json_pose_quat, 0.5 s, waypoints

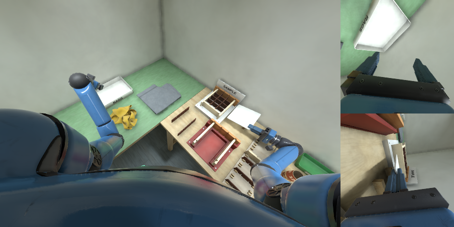R 504 -447 84, 56 80 -21, 12 18 98, 4. L 530 588 261, 57 48 -67, -5 83 55, 94. Base. Camera 98 12 771, 51 10 -85, 19 -98 0
{"right": {"position": [0.504, -0.447, 0.084], "rotation": [0.188, 0.233, 0.744, 0.598], "gripper": 0.004}, "left": {"position": [0.530, 0.588, 0.261], "rotation": [0.293, 0.065, 0.911, 0.283], "gripper": 0.094}, "base": [0.000, 0.000, 0.000]}

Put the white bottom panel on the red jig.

{"right": {"position": [0.496, -0.421, 0.163], "rotation": [0.186, 0.225, 0.743, 0.602], "gripper": 0.000}, "left": {"position": [0.530, 0.589, 0.261]}}
